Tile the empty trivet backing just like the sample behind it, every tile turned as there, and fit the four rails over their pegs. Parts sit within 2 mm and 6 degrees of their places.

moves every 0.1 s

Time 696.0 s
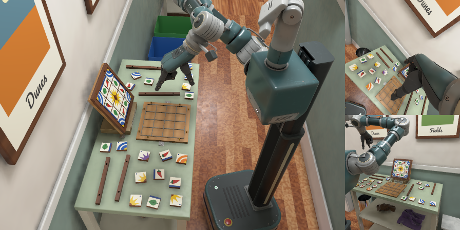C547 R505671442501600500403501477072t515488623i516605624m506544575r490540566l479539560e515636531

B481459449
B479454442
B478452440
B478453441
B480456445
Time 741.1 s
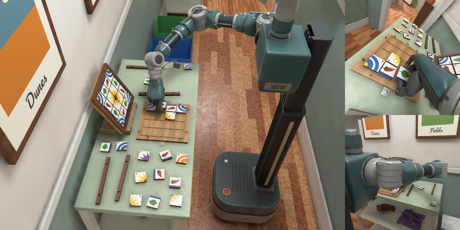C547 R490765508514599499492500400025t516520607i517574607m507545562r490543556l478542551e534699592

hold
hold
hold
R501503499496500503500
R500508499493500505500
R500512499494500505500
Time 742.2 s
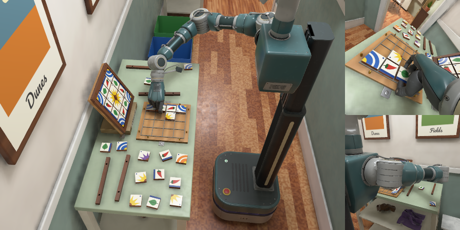C547 R489770507508599491492492401025t516520607i517574607m507545562r490543556l478542551e537705595

R503501502500500494500
R501501503502499494500t501508498i501493499
R500502501504499496500t500503500i500497500
R500502498506500498500t500499500i500500499
R501501498t499498500i500501499
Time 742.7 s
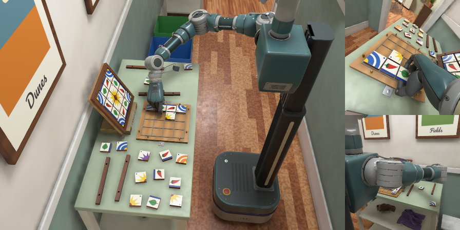C547 R490770508516599496492497400025t516520606i516575608m507545562r490543556l478542551e535704592

R501500498t499498501i500502500
R501498499t499497502i500502500
R501497499t500496503i500502501
hold
Rt500497501i500501500
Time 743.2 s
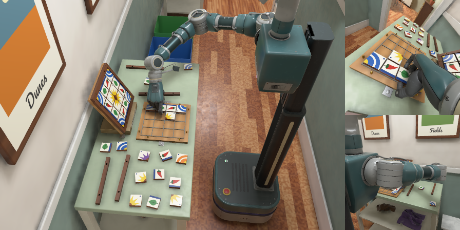C547 R490770508516599497492499400032t516515609i516578608m507545562r490543556l478542551e535703592

R500499499t500500499i500501501m500499505r500498504l501498503
Rt500500499m500498507r500499504l500499503
R501498499i499501501m500499508r500498507l501498505
R502493499m500500506l500499502
R502487501m500500505r500500504l500500502e499489503
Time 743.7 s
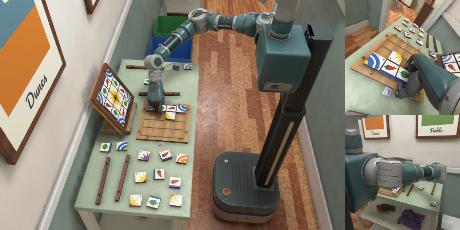C547 R490768508516599497492498400032t516515608i516579609m507543572r490540563l478540556e535703592

R505481509501499500500r500500502l500500502e503486510
R509478519501498501500r500500502
R515483533500497501500r500500502
R519489544500497500500r500500502l501500501
R522494549500497500500l501500501e529494535
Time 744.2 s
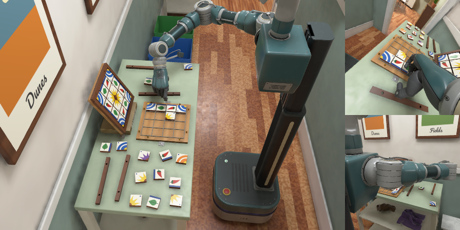C547 R496760524515599498496499400031t516515608i516579609m507543574r490541566l478540558e542698603

R522496549
R522498549501498500500l500499501
R522500549501497499500
R522500549501497500500e533495525
R522502549501497500500e535494524
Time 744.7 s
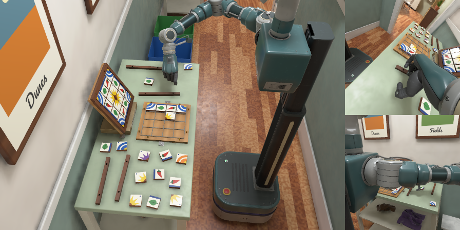C547 R507760550514599499500499400031t516515608i516579609m507543574r490541566l478539559e559695620

R522502549501497500500e535496521
R522503549e534497518
R522504549500497500500e534495516
R521506548500497500500
R520507545501497500500
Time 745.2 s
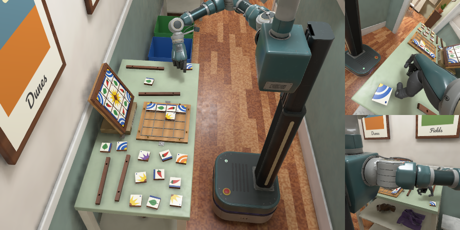C547 R517761574514599500504499400031t516515608i516579609m507543574r490541566l478539559e577693629

R518509541501498500500
R514509532501498500500
R510508522501498500500
R506506511
R503504504500499500500
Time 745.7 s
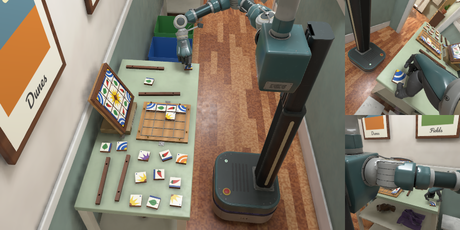C547 R523766589514599501508500400031t516515608i516579609m507543574r490541566l478539559e585692632

R501502500
hold
hold
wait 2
R501507499
R501515499
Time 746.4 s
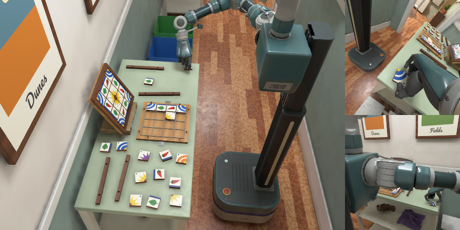C547 R523769589514599501508500400031t516515608i516579609m507543574r490541566l478539559e584693632

R501517499
R501512498t500502499i500497499
R501507498t501508498i501492499
R501504499t501507500i501497500
Rt500504499i501496499m500500499r500500499
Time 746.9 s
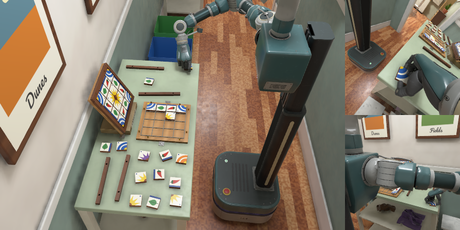C547 R523773589514599501508500400025t517519607i516575608m507543574r490541566l478539559e583695631

Rt500506498i501493497m500500497r500500497l501501498
Rt500510497i501489496
Rm500500497r500500497l501501497
Rm500500497r500500497
Rm500500497l500500498
R501499499t501510497m500500497r500500497l500500498
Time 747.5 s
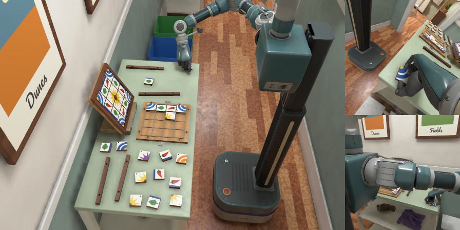C547 R523774589514599501508500400024t516520607i516574607m507543569r490541562l479540556e583695631

R501495499m500500497l500500498
R500489498500502500500
R498482493500508500500m500500497r500501497l500501498
R495478486500514500500
R490479472500518500500e503491502
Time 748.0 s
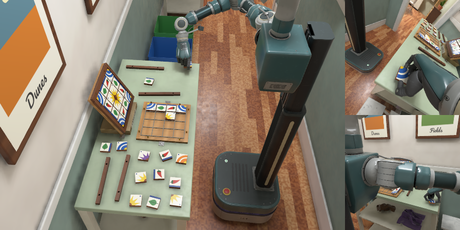C547 R523769588514599500501500400024t516520606i516574607m507543565r490541559l478540553e586693632

R485483460500519500500m500501498r500501498l500501498
R481487452500518500500
R480491451500518500500
R480493451500518501500
R480494451500519501500
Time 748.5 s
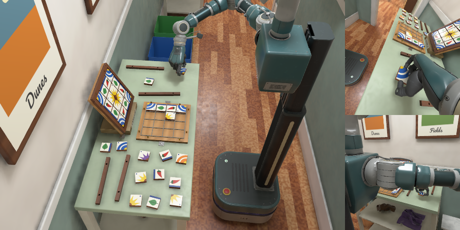C547 R513762566514599496469500405024t516520606i516574607m507544563r490542556l478542551e579692630

R481496450500519501500e474500490
R481497450500519500500e469497487
R480497450500519500500
R480498451500519501500
R480498451500519501500
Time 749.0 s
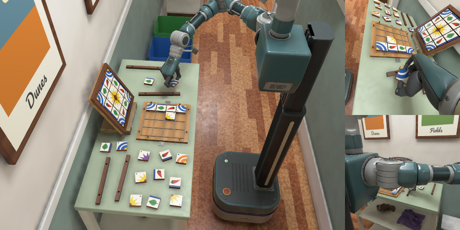C547 R502760538511599492437501423024t516520606i516574607m507544563r490542556l478542551e562692622

R481499450500519501500
R480499450500519501500
R480500451500519501500
R479500451500519501500
R480501451500519500500e466513458
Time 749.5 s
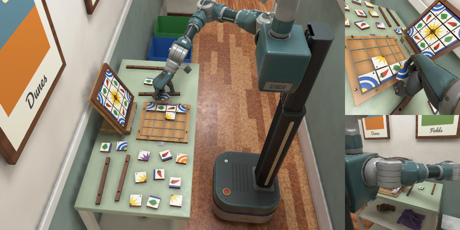C547 R491760513508599488415500447024t516520606i516574607m507544563r490542556l478542551e543697605

R479502451500519500500e468513454
R479502451500519501500e471514450
R480503450500519501500e474514446
R481504451500519500500e477512443
R482505454500519500500e482511443
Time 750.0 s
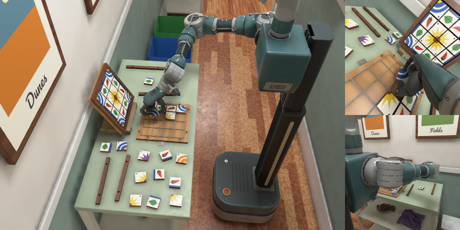C547 R480761487504599486403501477024t516520606i516574607m507544563r490542556l478542551e529704579

R483506458500519500500e487510445
R487506467500518501500
R491506477501516501500
R496505487501511501500
R499504494500506500500
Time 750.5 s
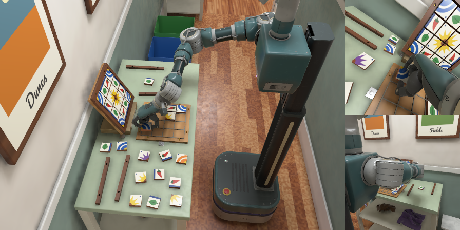C547 R474764472499599486400500506024t516520606i516574607m507544563r490542556l478542551e525708557

R500502499
hold
hold
hold
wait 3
R501505499505500505500
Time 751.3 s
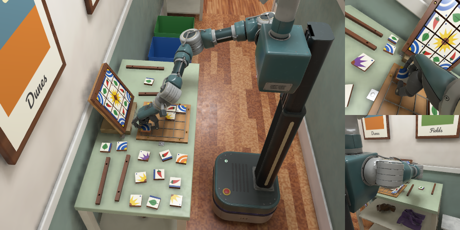C547 R474765472499599486400500508024t516520606i516574607m507544563r490542556l478542551e525708556

R502509499509500510500
R502511499508500512500
R501509500505500511500
R501506501503500508500
R501503499
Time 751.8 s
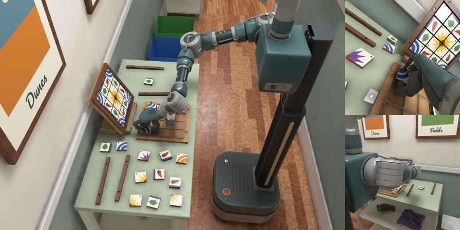C547 R473770472482598497402482507024t516520606i516574607m507544563r490542556l478542551e525710552

R501501497498500501500
R502501496495500501500e500501503
R504500498494499501500
R505500500494499501500t501507499i501492498m500501500r500501500
Rt500502499i500497499m500501500
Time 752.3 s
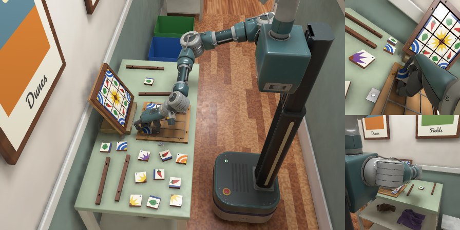C547 R474770472480598489402481507024t516520606i516574607m507545563r490542556l478542551e526711555

R501500500t500499500i500501500m500499500r500499500
Rt499498500i500501500m500499500r500499500
R500499500i500501500
R499498500t499497502i500502500
R499497500t500497502i500502500
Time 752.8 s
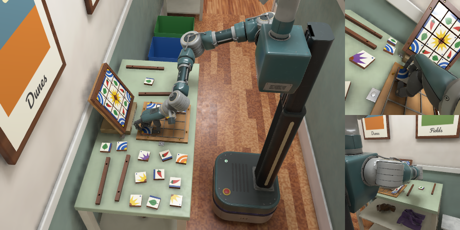C547 R474769472480597488402481507027t515518606i516577608m507544563r490542556l478542551e526711556

Rt500497502
hold
Ri500501501m500500502r500500501l500499501
hold
Rm500499505r500500503l501499503
Rm500500506r500499503
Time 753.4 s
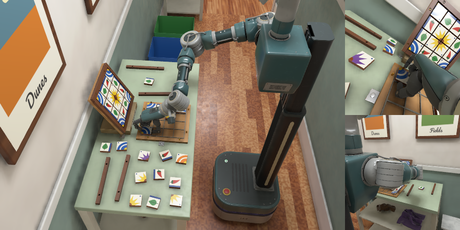C547 R474769472480597488402481507031t515515608i516579609m507544565r490542558l478541552e526711556

R501495499m500500506l501499506
R501489499m500500506r500499506
R500477500
R501465500l500500502e495481504
R501466500m500500501r500500502e495481503
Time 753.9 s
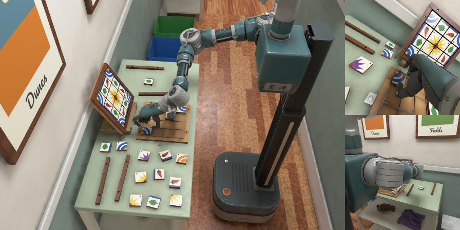C547 R473760472480597488402481508031t515515608i516579609m507543573r490540565l479540558e525707557

R501481499l500500501
R501496499
hold
hold
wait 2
B500505500
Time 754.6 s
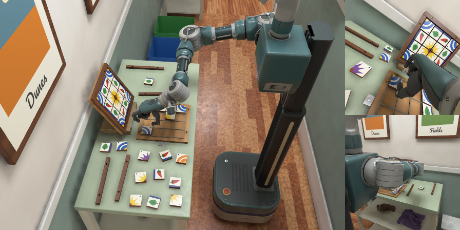C547 R473756472480597488402481508031t515515608i516579609m507543574r491540566l479540559e524704557

B500513500
B500524500
B500533501
B500542501
B500549501
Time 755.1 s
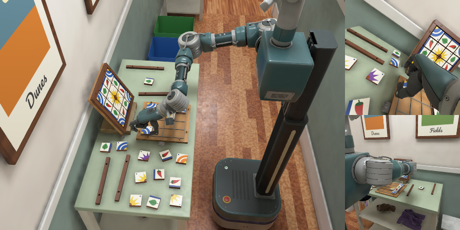C547 R472756456480597488402481507031t515515608i516579609m507543574r491540566l479540559e523704544

B500556501
B500560501
B500563501
B499565501
B499566501
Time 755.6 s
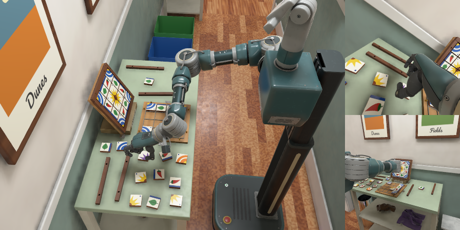C547 R470756427480597488402481507031t515515608i516579609m507543574r491540566l479540559e520704513

B500564501
B500561501
B500557501
B500552501
B500545501
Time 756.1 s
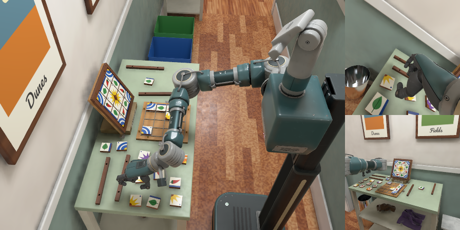C547 R468756393480597488402481507031t515515608i516579609m507543574r491540566l479540559e518704481

B500537500
B500528500
B500518500
B500508500
hold
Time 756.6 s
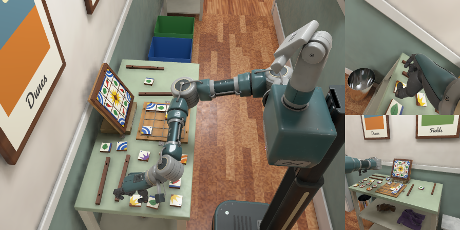C547 R467756382480597488402481507031t515515608i516579609m507543574r491540566l479540559e517704468

hold
hold
hold
hold
R503503512500498498500
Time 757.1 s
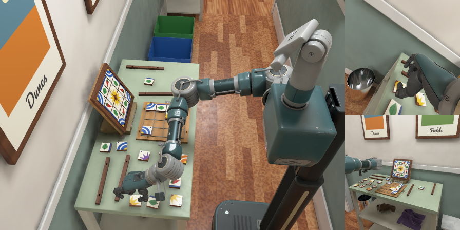C547 R467756383481597488402481506031t515515608i516579609m507543574r491540566l479540559e517704469

R506507527500496497500
R508511542499494495500e509500547
R510514548499492493500e513498553
R509515548500491493500e515497551
R508515541501491493500
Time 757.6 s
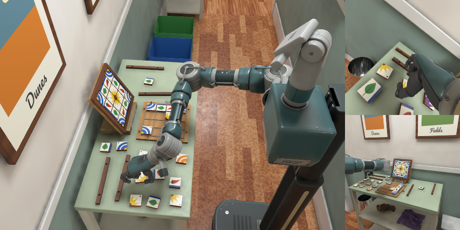C547 R471763405492599486401491494031t515515608i516579609m507543574r491540566l479540559e521704491

R506513530501492493500
R504510520500493494500
R502508510500495495500
R501505504500497497500
hold
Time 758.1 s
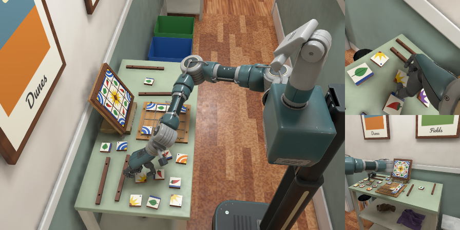C547 R473767413502599486401500485031t515515608i516579609m507543574r491540566l479540559e525704500

R501500500
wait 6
R501500500
hold
hold
hold
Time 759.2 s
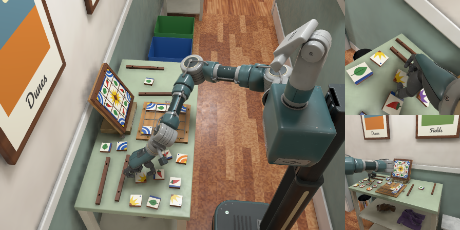C547 R473767413502599486401500485031t515515608i516579609m507543574r491540566l479540559e526704501

R500507500
R500514501501501500500
R500516501
R500512500t501502498i500497499
R501508499t501507498i500492499
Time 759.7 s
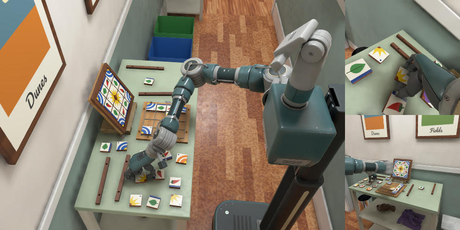C547 R472773414502599486401500485029t516516607i516577608m507543574r491540566l479540559e526707500

R501504499t501508499i500494500
Rt500504499i500497499
Rt501507498i501495497m500500497r500500498l500500498
Rt501510497i502490496r500500497
Rm500500497l501500497
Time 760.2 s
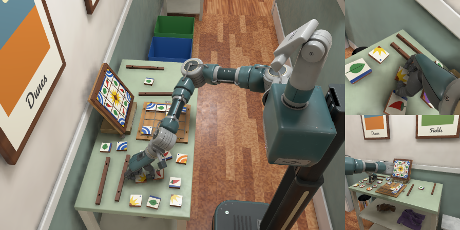C547 R472773414503599487401501485024t516519606i517574607m507543571r491540563l478540557e526707500

Rt501510497m500500497r500500497
Ri501490497m500500497r500500497l501501498
Rm500500497l500500498e500499500
R502497499m500500497r499500497l500500498
R502492499
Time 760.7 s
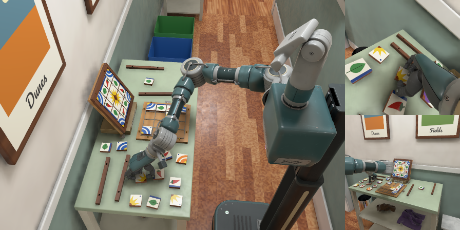C547 R472773414503599487401501485024t517520607i516574607m507543567r490540559l479540554e526706500

R502483504500502501500m500500497r500501497l500501498
R503477511500503501500
R506476527500504501500e510484524
R509480540500503500500m500501498r499501499l500501498e519483536
R511486549500503500500e526487540
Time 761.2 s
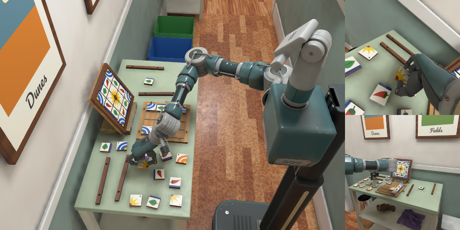C547 R475763427501599486400500490024t517520607i516574607m507544563r490541557l478541552e530700509

R511490550500503500500e530491539
R511494550500504500500m500501500r500502499e532490537
R511496550500504499500
R512498550501503499500
R511498551501503500500
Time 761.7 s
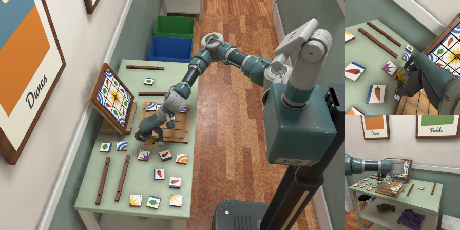C547 R480760454500599486400500497025t517520607i516574607m507545563r490543556l478542551e547696528

R511499551500503500500
R511501551500504500500e539489524
R511503550500504500500
R511503549500503500500
R511505547501503499500
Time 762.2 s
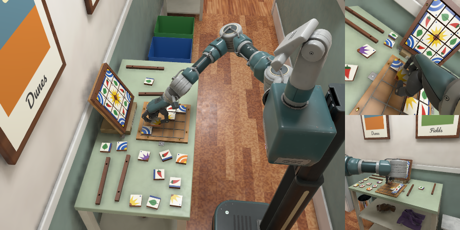C547 R485761481499599486400500503025t517520607i516574607m507545563r490543556l478542551e567691541

R510506544501504500500
R507507534500504500500t499510497
R505507523500503500500
R503506511
R502504504
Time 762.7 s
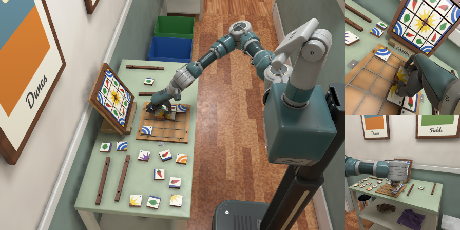C547 R488765494499599486400500508025t516520607i516574607m507545563r490543556l478542551e578691544

hold
R501500499
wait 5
R502502500501501498500
R503506501502501495500
R502509501502500492500
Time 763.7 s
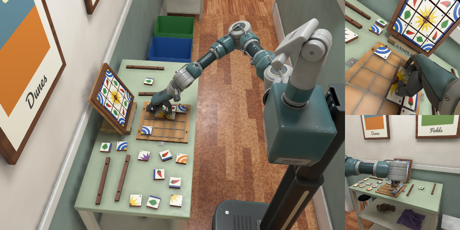C547 R488767495502599487400503509025t516520607i516574607m507545563r490543556l478542551e577691544

R501509500501499491500
R501507500501500493500
R501503498500500496500
R501501497498500498500
R500501496496501499500
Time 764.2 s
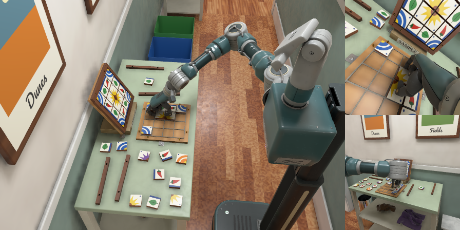C547 R489769495512599488401513508025t516520607i516574607m507545563r490543556l478542551e573691543

R498501498494501500500
R497501499494501500500t501508498i501492498
R498501500t500503499i500497499
R501500499499500500500t500499500i500501500
Ri500502500
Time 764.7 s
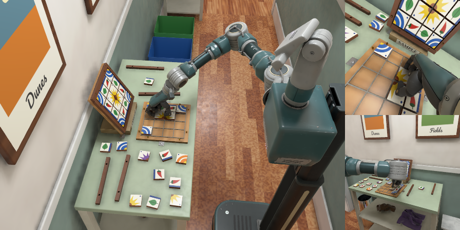C547 R488769495513597480401515509025t516519607i516574607m507545563r490543556l478542551e573691543

Rt499498500i500502500
R502498499t498498500i500503500
R503496499t498496501i499504502
Rt500496501i499503501m500500501
Rm500499505r500500503l500499501
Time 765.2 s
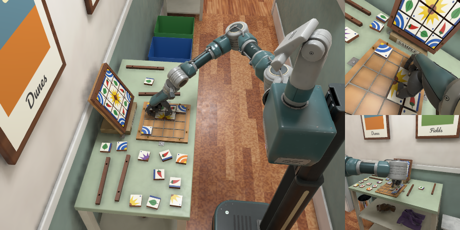C547 R488769495513597480401514508032t514515607i516579609m507545563r490543556l478542551e574691543

Rt502499501m500498507r500499504l501498505
Rm500498508r500498507l500498504
R501498499m500500506r500499504l501498504
R501493499r500500503l500499505
R501487497r500500502
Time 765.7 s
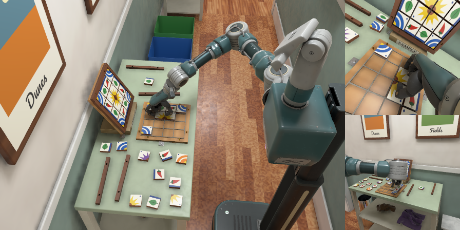C547 R488768495513597480401515508032t516514608i516579608m507544573r490542563l479539557e575691543

R504483486500500501500m500500501r500500502e499493500
R506482473501500502500
R509485459501500502500r500499501
R511491450501500502500r500499501
R512495447501500502500
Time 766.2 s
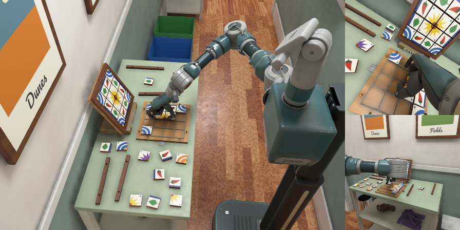C547 R492760480510598481401512509032t516514608i516579608m507544574r490541565l478539559e571690542

R512496446501500503500r500499501
R512498446501500503500e468509484
R512500445501500502500e464507482
R512500445501500502500
R512501446501500502500
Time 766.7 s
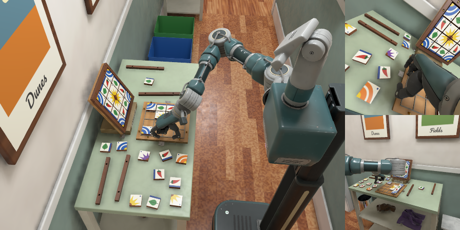C547 R497760452506598483401507509032t516514608i516579608m507544574r490540566l478539559e553694533

R512502446501500502500
R512503446501500502500e461515465
R512504446501500502500e462516459
R512506447501500502500e465516455
R511507449501500502500e470518454
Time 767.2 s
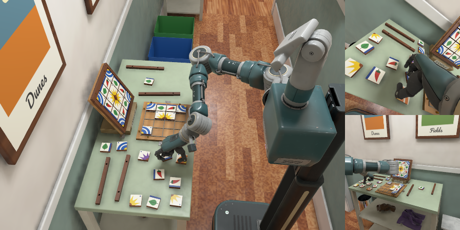C547 R503762425502599485400504509032t516514608i516579608m507544574r490540566l478539559e533703512

R510508454501500502500e476517456
R509509464501500502500e483513465
R506509475
R504507487500500502500
R502505494500500501500
